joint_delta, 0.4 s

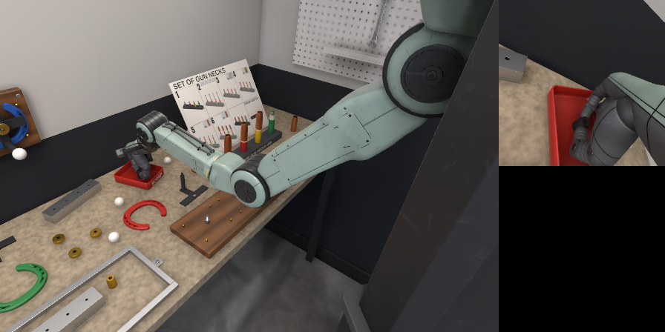R joints -48 34 66 -11 -65 19, 575 530 11, 0 0 -100, 86 51 0, 6, tips 22 38 128, 24 71 130, 8 54 75, -14 52 67. Torso joints 680. Base. Camera -289 299 644, 81 -13 -57, -12 -99 5

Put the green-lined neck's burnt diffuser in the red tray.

R500500499500500500505t500495500i499504500m500499500r500500500 B500500500
